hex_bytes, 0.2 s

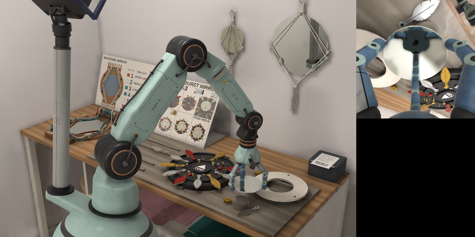R 236 853 1449, 0 100 0, -90 0 44, 115, tips 0 -67 147, 57 32 147, -57 32 146. Base. Camera 950, -1 38 92, 100 2 0

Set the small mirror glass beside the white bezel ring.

5DD7C47EE8048038504B5800800800800800800800800800800800800
